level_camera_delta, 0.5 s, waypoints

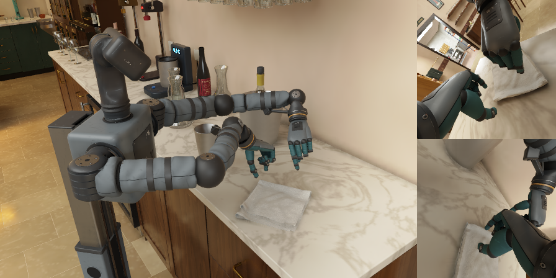R 139 632 1005, 15 98 -13, 71 -1 70, 21, tips 15 21 125, 15 73 126, 6 43 74, -10 40 66, -22 39 59. L 261 611 1011, 14 97 -20, 28 16 95, 35, tips 15 -12 125, 15 -82 125, 7 -44 74, -10 -40 66, -22 -39 59. Camera 716, -3 45 89, 100 6 0

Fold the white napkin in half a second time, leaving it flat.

R471501464506555509501t500499500i500500500m500500500l500500500 L502472538501472501501t500501500i500500500m500500499r500500500l501499500
